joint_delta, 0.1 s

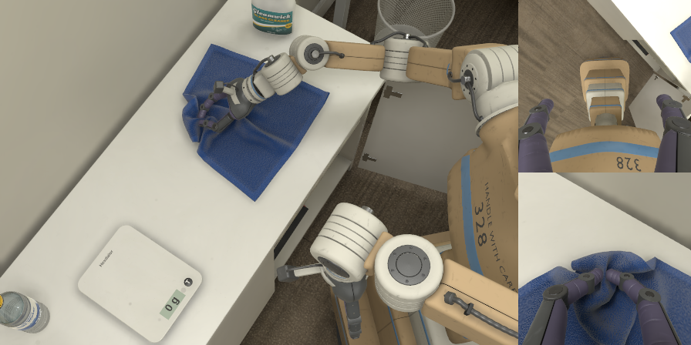R joints 11 39 10 89 -42 -37 141, 528 -495 762, 76 -5 -64, -7 -100 -1, 1, tips 0 -9 146, 0 8 147. L joints 157 -18 -144 67 4 84 -46, 362 -8 1111, -7 0 -100, 0 -100 0, 126, tips 0 75 146, 0 -74 147. Torso joints 412. Camera 490 146 1996, -5 -37 -93, -98 20 -3

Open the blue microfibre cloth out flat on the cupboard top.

R519463461453617537413499t500534477i500452461
